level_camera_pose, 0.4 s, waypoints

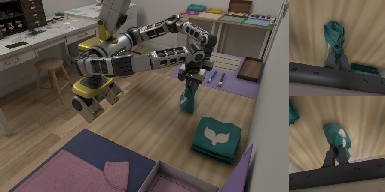R 219 526 848, 6 97 25, -87 -7 48, 10. L 270 539 944, -19 97 -17, 84 7 -54, 10. Base. Camera 660, 0 56 83, 100 -1 0
R555632462506597525413493548010 L567635486481597483584507446010 B500500500

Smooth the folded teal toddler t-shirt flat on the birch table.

R556628465505597525412492548008 L569634489481597483584507446007
